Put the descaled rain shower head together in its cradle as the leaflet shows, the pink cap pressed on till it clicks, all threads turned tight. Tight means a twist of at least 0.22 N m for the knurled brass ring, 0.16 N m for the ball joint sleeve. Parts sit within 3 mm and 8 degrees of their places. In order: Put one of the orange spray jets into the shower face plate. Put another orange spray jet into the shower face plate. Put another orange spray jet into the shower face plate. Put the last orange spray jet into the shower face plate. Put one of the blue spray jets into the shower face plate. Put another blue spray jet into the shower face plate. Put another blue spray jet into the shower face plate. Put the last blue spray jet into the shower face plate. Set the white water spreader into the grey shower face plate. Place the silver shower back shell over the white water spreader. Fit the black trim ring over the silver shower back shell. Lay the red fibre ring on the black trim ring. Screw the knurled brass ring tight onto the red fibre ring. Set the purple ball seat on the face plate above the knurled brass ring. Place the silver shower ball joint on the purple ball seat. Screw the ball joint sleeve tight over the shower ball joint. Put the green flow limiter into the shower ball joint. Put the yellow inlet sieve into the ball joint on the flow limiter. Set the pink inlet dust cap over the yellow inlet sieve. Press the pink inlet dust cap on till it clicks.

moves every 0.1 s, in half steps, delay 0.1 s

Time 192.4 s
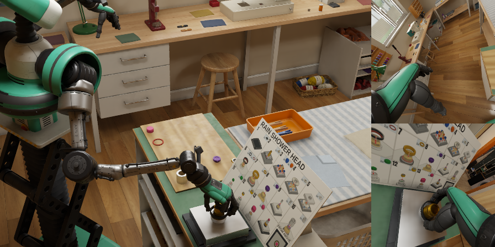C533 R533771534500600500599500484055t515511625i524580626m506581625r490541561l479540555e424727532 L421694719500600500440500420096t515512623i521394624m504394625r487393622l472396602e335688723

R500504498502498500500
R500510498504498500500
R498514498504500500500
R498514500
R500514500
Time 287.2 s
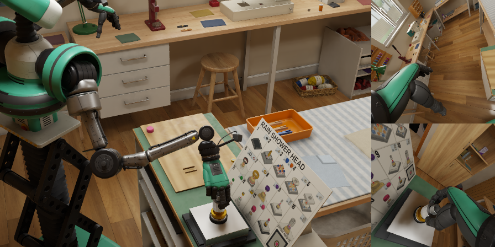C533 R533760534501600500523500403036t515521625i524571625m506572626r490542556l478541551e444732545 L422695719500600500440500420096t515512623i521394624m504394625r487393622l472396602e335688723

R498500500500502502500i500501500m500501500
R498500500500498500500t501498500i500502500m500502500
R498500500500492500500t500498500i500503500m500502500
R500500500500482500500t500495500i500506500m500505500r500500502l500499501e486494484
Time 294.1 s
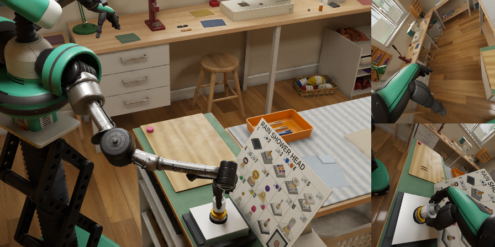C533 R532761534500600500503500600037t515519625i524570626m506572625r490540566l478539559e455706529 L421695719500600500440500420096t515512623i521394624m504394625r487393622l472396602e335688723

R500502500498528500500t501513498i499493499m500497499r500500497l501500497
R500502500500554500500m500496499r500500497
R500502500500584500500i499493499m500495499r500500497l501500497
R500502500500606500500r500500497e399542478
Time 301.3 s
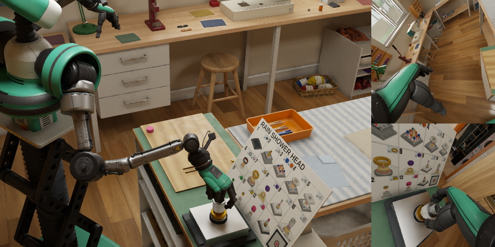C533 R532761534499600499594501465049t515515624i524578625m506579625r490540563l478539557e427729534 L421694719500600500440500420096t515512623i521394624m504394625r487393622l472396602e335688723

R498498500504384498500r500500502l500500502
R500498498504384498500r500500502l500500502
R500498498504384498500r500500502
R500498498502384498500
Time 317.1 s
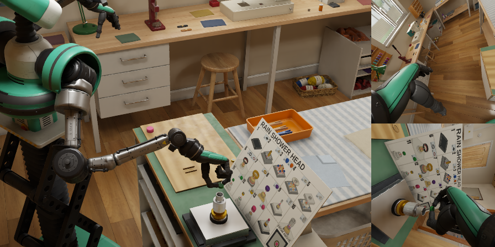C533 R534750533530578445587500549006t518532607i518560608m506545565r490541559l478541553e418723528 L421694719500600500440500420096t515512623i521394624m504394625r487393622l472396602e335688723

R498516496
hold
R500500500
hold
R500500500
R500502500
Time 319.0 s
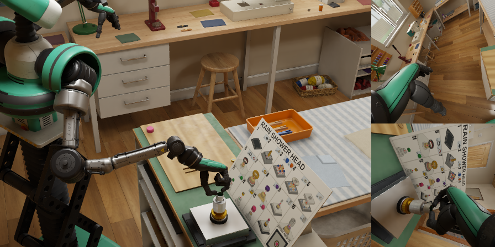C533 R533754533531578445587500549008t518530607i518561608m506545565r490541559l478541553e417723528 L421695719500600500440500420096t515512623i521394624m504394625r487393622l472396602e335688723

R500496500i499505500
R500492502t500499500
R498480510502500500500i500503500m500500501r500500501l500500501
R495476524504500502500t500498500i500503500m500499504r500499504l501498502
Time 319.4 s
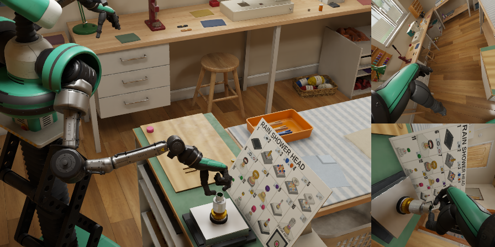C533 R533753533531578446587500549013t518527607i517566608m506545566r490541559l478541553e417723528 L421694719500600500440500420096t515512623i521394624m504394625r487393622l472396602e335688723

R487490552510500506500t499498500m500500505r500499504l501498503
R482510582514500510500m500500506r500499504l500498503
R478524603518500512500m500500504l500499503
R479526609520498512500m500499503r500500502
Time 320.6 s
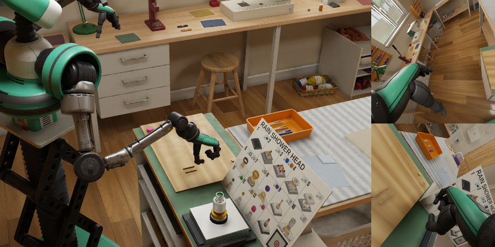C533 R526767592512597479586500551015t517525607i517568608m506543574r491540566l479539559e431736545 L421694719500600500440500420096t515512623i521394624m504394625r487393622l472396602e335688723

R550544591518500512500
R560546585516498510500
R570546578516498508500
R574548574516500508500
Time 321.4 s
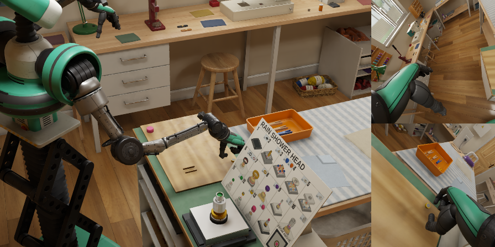C533 R551785623499600499586501552015t517525607i517568608m506543574r491540566l479539559e457737570 L421695719500600500440500420096t515512623i521394624m504394625r487393622l472396602e335688723

R510522508
hold
hold
hold
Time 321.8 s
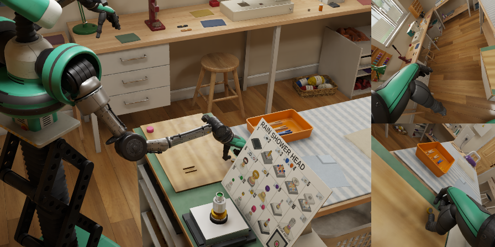C533 R552788624500600500586500552015t517525607i517568608m506543574r491540566l479539559e458737572 L421694719500600500440500420096t515512623i521394624m504394625r487393622l472396602e335688723

hold
R498512498
R498520498
R498524498
R500520500t500503500i500497500
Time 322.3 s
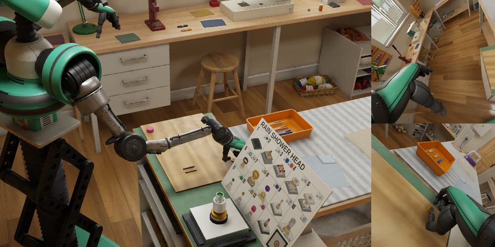C533 R552791624500600500586500552015t517525607i517568608m506543574r491540566l479539559e457737573 L421695719500600500440500420096t515512623i521394624m504394625r487393622l472396602e335688723

Rt500505500i500495500
Ri500495500
Rt501503500i501495500
Ri501495500
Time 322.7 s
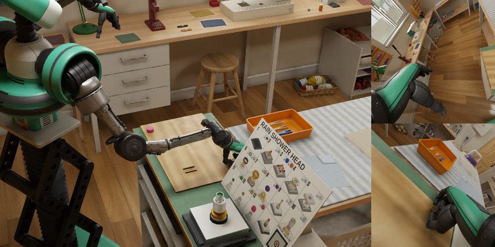C533 R552793624500600500586500552009t517530607i518563608m506543574r491540566l479539559e457737573 L421695719500600500440500420096t515512623i521394624m504394625r487393622l472396602e335688723

Rt500502500i500495500
Rt500498499i500499499
Rt500501498i500498498m500500498r500500499l500500499
Rm500500497r500500497l500500497
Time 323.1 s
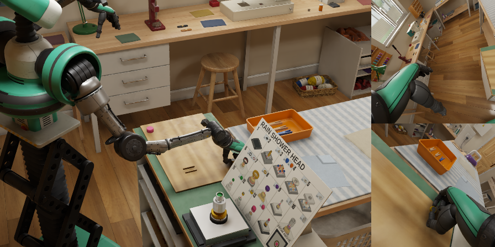C533 R552793624500600500586500552007t517529606i518560608m506543574r491540566l479539559e457737573 L421695719500600500440500420096t515512623i521394624m504394625r487393622l472396602e335688723

Rt500504499i500497499m500500497
R500496500m500500497r500500497l500500497
R500490500m500500497r500500497
R500482500i501496498m500500497l500501498
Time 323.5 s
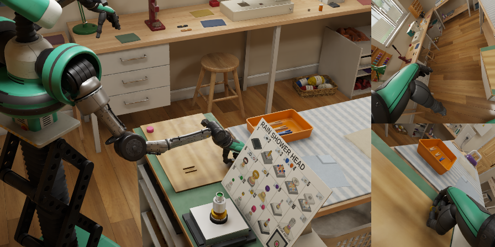C533 R552792624500600500586500552005t518532606i518560608m507543570r491540562l479539556e457737573 L421695719500600500440500420096t515512623i521394624m504394625r487393622l472396602e335688723

R500476500m500500497r499501498
R498462498m500501498l500501498
R492444492500498500500
R477432477m500501499r500501499
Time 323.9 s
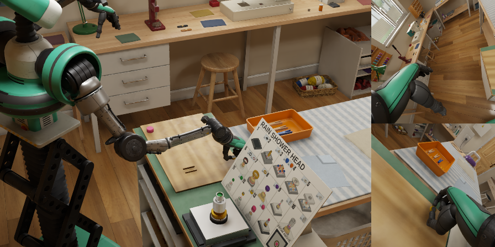C533 R552787624500600500586500552005t518532606i518560608m507544566r490541560l478540554e457737570 L421695719500600500440500420096t515512623i521394624m504394625r487393622l472396602e335688723

R455432455
R436436436
R428440430
R428442426
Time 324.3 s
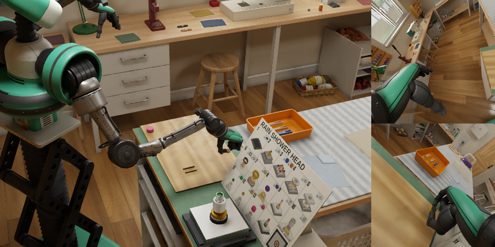C533 R542773614501600500585499552006t518532606i518560608m507545566r490542559l478540553e448737558 L421695719500600500440500420096t515512623i521394624m504394625r487393622l472396602e335688723

R432442424
R440444417500500502500
R452448409
R464456401
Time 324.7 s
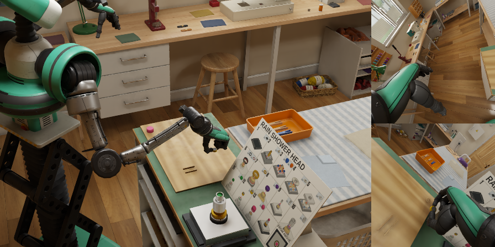C533 R529762599501600500585499552006t518532606i518560608m507545565r490542559l478540553e436736546 L421695719500600500440500420096t515512623i521394624m504394625r487393622l472396602e335688723

R475462393500500502500
R489470388
R503476386
R515484386
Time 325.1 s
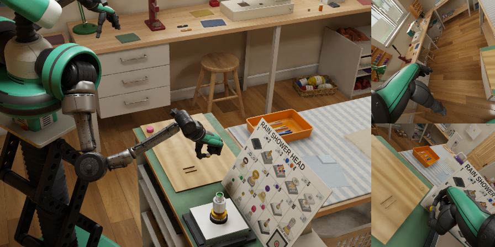C533 R524755578501600500585499552006t518532606i518560608m507545565r490542559l478540553e429733540 L421694719500600500440500420096t515512623i521394624m504394625r487393622l472396602e335688723

R523486387
R525490387500502500500
R525490387
R525490389
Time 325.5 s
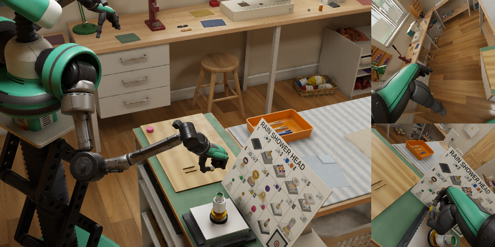C533 R528752555500600500586500552006t518532606i518560608m507545565r490542559l478540553e430729535 L421695719500600500440500420096t515512623i521394624m504394625r487393622l472396602e335688723

R523490393
R520498413
R513512446
R505516474
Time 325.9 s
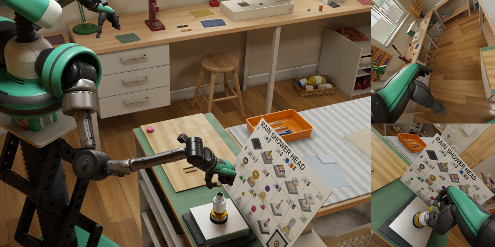C533 R532751535500600500586500552006t518532606i518560608m507545565r490542559l478540553e434725533 L421694719500600500440500420096t515512623i521394624m504394625r487393622l472396602e335688723

R502510492
hold
hold
hold
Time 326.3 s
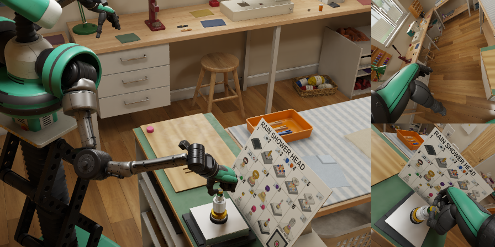C533 R533753533500600500586500552006t518532606i518560608m507545565r490542559l478540553e434725533 L421695719500600500440500420096t515512623i521394624m504394625r487393622l472396602e335688723

R500506500498500500500
R498510500496500498500
R498512500
R498510500
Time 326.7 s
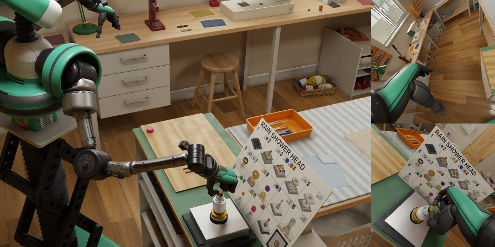C533 R533755533501600498586500552006t518532606i518560608m507545565r490542559l478540553e433726533 L421694719500600500440500420096t515512623i521394624m504394625r487393622l472396602e335688723

R500506500
hold
hold
R500500500
hold
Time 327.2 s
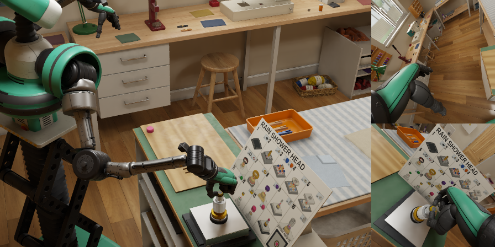C533 R533756533501600498586500552006t518532606i518560608m507545565r490542559l478540553e433726533 L421694719500600500440500420096t515512623i521394624m504394625r487393622l472396602e335688723

Rt500501500i500497499
Rt500501500i500499500
Rt500499500i500501500
Rt500498500i500502500
Rt500497501i500503500
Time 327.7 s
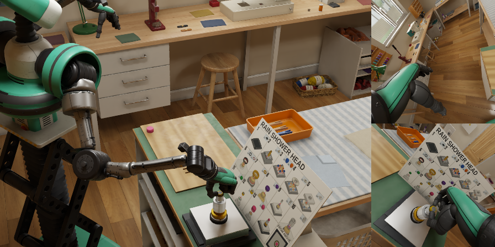C533 R533756533501600498586500552007t518531607i518561608m507545565r490542559l478540553e433726533 L421695719500600500440500420096t515512623i521394624m504394625r487393622l472396602e335688723

Rt500496501i500503500
R500498500t500498499i500503500
R500494500t500500499
R500482500m500500502r500500501l500500501
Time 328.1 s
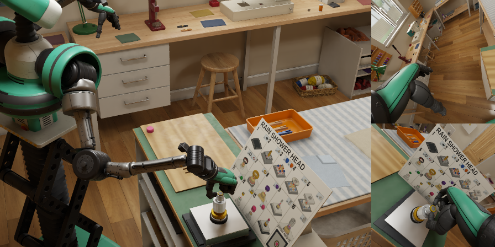C533 R533756533501600498586500551012t518528607i518565608m507545565r490542559l478540553e433726533 L421695719500600500440500420096t515512623i521394624m504394625r487393622l472396602e335688723

R500470500m500499505r500500503l500499504
R500462500m500500506r500500504
R500460500m500499505l501499504
R500468500m500500504r500500502
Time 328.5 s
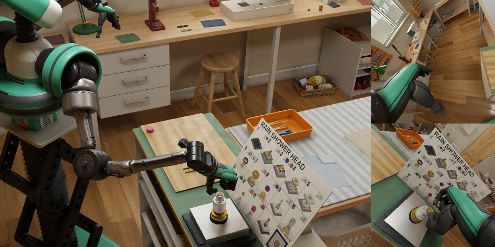C533 R533750533501600498586500551012t518528607i518565608m507544571r490541562l478539557e435724532 L421694719500600500440500420096t515512623i521394624m504394625r487393622l472396602e335688723

Rr500500502
R500496500l500500501
Rr500499501l500500501
Rr500499501
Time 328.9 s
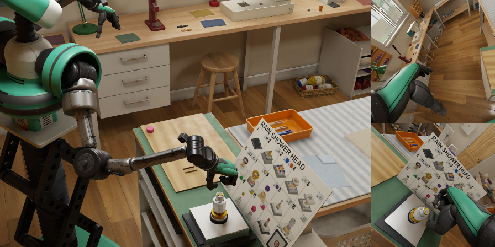C533 R533747533501600498586500551011t518528607i518565608m507544574r490540565l479539559e435724532 L421695719500600500440500420096t515512623i521394624m504394625r487393622l472396602e335688723

Ri499500500
Rt500497504i499504505m499499504
Rt500487514i500517515m499501521
Rt502473517i502529516m497528544
Rt500470512i506529509m500552543r500500501
Rt499475503i506521501m501552525
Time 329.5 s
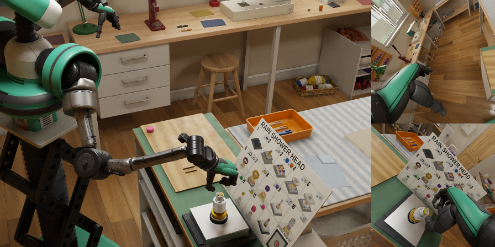C533 R533747533501600498586500551051t519508623i518591625m504558611r490540565l479539559e435724532 L421694719500600500440500420096t515512623i521394624m504394625r487393622l472396602e335688723

Rt497487499m502534507
Rt497493498m501517500
Rt498497499
R498500502t499504501i500495501m500498499
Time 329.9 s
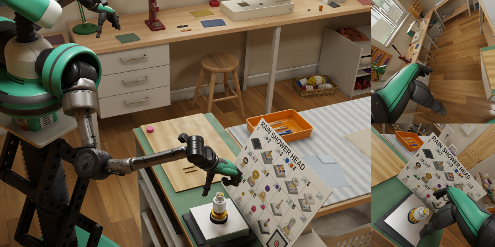C533 R533747533501600498586500552096t516489623i523606624m506605626r490540566l479539559e435724532 L421695719500600500440500420096t515512623i521394624m504394625r487393622l472396602e335688723

R492502516t500511501i500489501m500490500
R483506532t500511501i500486501m500488500
R471512559t500511500i501489500m500488500
R462518577t500511500i500489500m500488500
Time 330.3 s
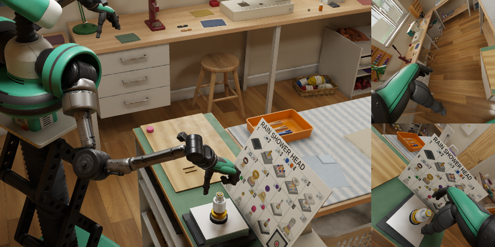C533 R531748537501600498586500551079t515499625i523592626m506594625r490540566l479539559e432726533 L421694719500600500440500420096t515512623i521394624m504394625r487393622l472396602e335688723

R454522591500498500500t500511500i500490500m500488500
R450522597t500512500i500489500m500488500
R450522599t500510500i500491500m500490500
R450522599t500503500i500495500m500495500
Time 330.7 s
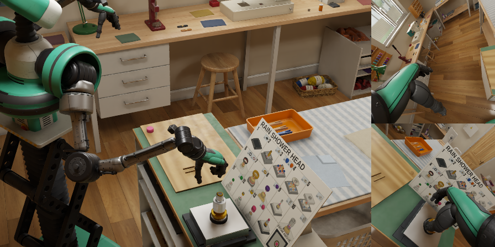C533 R522752556501600498585500552050t515514625i524578626m506579625r490540566l479539559e423732537 L421695719500600500440500420096t515512623i521394624m504394625r487393622l472396602e335688723

R450522599t500502500i500497500m500497500
R450522599502498502500t500499500m500499500
R450522599t500504499i500497499m500497499r500500499l500500499
R450522597t500502500i500500499m501500500r500499500l501500500
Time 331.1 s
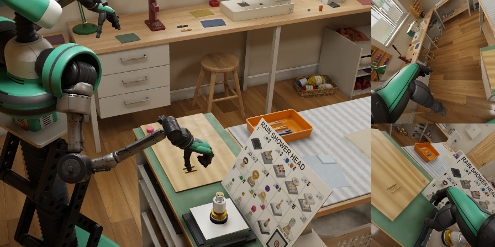C533 R512756576501600498585500553043t515516625i524574626m506575625r490540566l479539559e416736542 L421694719500600500440500420096t515512623i521394624m504394625r487393622l472396602e335688723

R452522597t500503500i500499500m500499500r500500499e478508511
R450522597t500501500i500501500m500501500r500500501l500500501e488500500
R450524597e492504506
R450522597i500501500e500504506
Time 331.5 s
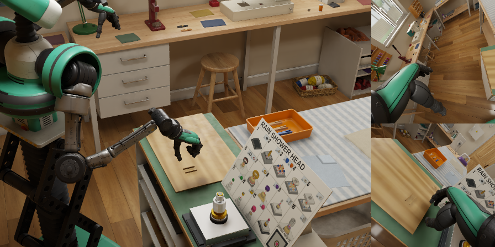C533 R503761596501600498585500553039t515519624i524573625m506574625r490540566l479539560e413737544 L421695719500600500440500420096t515512623i521394624m504394625r487393622l472396602e335688723

R450522599e510504506
R450522597e512510516
R452522599502498500500
R452522599
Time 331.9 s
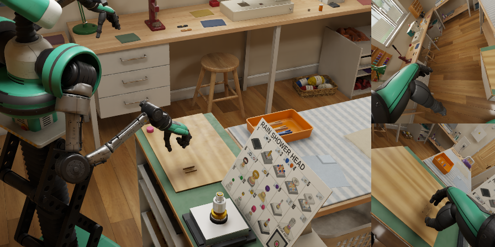C533 R493766616501600499585500553040t515519624i524574625m506574625r490540567l478539560e414740547 L421694719500600500440500420096t515512623i521394624m504394625r487393622l472396602e335688723

R450522599e519522540
R450522597e531518533
R450522597500498502500e525520543
R452524597e515522558
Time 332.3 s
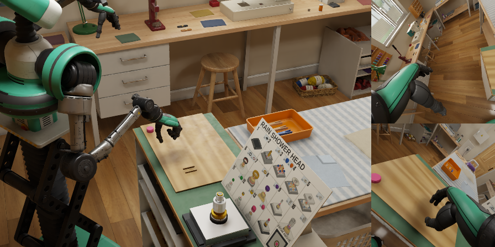C533 R484770636501600499585500553040t515519624i524574625m506574625r490540567l478539560e419744555 L421695719500600500440500420096t515512623i521394624m504394625r487393622l472396602e335688723

R450522599e519520558
R450522597e525518557
R450522597e533514557
R452522597e531512561
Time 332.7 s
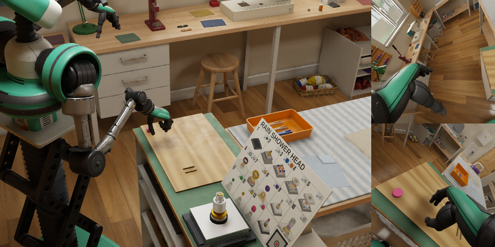C533 R474775656500600499584500554040t515519624i524574625m506574625r490540567l478539560e424748568 L421695719500600500440500420096t515512623i521394624m504394625r487393622l472396602e335688723

R454520593e533506561
R458522583502498500500e527504559
R471524559e515502540
R485528530e502502520
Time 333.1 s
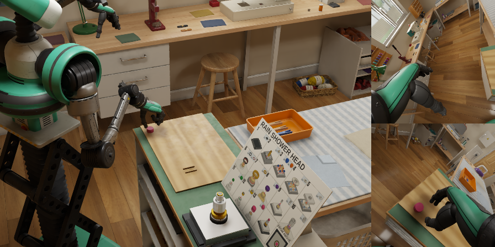C533 R466779674500600500584500555040t515519624i524574625m506574625r490540567l478539560e429749579 L421695719500600500440500420096t515512623i521394624m504394625r487393622l472396602e335688723

R494518510
hold
hold
R500500500
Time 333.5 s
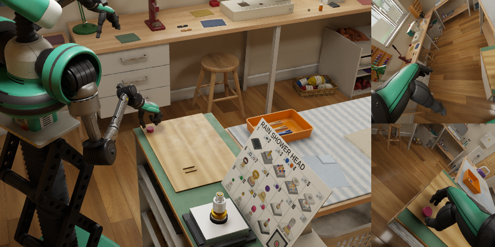C533 R465782677500600500584500555040t515519624i524574625m506574625r490540567l478539560e429749580 L421694719500600500440500420096t515512623i521394624m504394625r487393622l472396602e335688723

hold
R500506500
R500516500
R500526500t500505500i500496500m500496500
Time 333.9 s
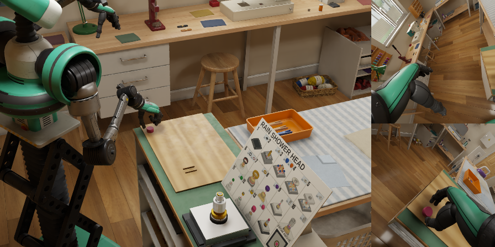C533 R465784677500600500584500555040t515519624i524574625m506574625r490540567l478539560e429749580 L421695719500600500440500420096t515512623i521394624m504394625r487393622l472396602e335688723

R500526500
R500518500i500496500m500496500
Rt499504500i500496500m500496500
R500502500i500496500m500496500
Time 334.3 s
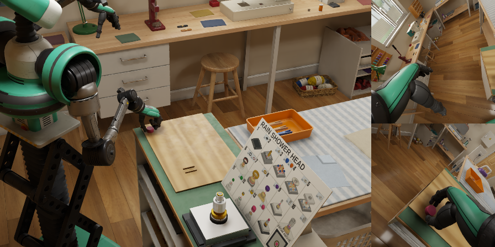C533 R465788677500600500584500555029t515525624i524569625m506569625r490540567l478539560e428749579 L421695719500600500440500420096t515512623i521394624m504394625r487393622l472396602e335688723

Rt500504500i500496500m500496500
Rt500499500i500496500m500501500
Rt500501500i500501500m501500500
Rt500505499i500499500m500498500r500500499l500500499
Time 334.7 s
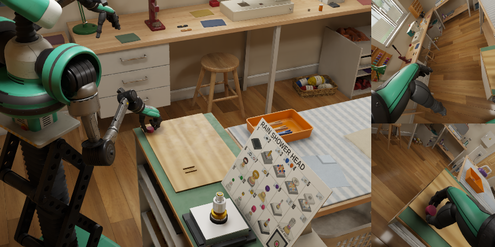C533 R465788677500600500584500555027t515525625i524566625m506568625r490540567l478539560e428749579 L421695719500600500440500420096t515512623i521394624m504394625r487393622l472396602e335688723

R500498500t501508498i500498499m500496499r500500497l501500497
R502484496t501506499m500497499
R506470488t500506499i499497499m500496499r500500497l501500497
R521464459t500507499r500500497
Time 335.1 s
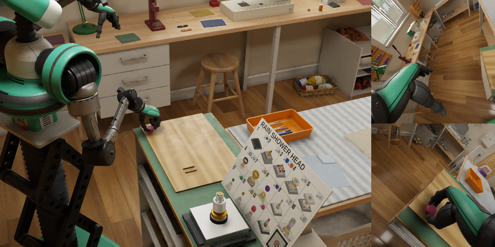C533 R465785676500600500584500555025t515527624i524566625m506568625r490540563l479539557e429749579 L421695719500600500440500420096t515512623i521394624m504394625r487393622l472396602e335688723

R534468427r500500497l500500498
R546470405500502500500t500508498i500496499m500495498r500500497l500500498
R550470399t500509498i500495499r500500497l500501498
R550468399t501511497m500494498l501501498
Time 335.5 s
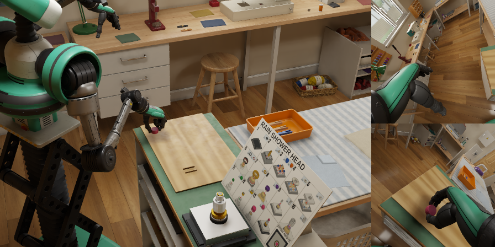C533 R473779659500600501584499554025t515527624i524566625m507567625r490540560l479539554e431746564 L421694719500600500440500420096t515512623i521394624m504394625r487393622l472396602e335688723

R550468401r500501498l500501498
R550468401l500501498
R550470399498502502500i499495499r499501498
R550470399
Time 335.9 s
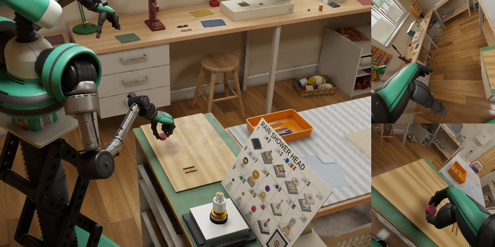C533 R483772639500600500584500554024t515527624i524566625m507567625r490541557l479541552e431738546 L421695719500600500440500420096t515512623i521394624m504394625r487393622l472396602e335688723

R550470399
R550468399r500502499l500501499
R550468399e478446436
R552468399500502498500e475448445
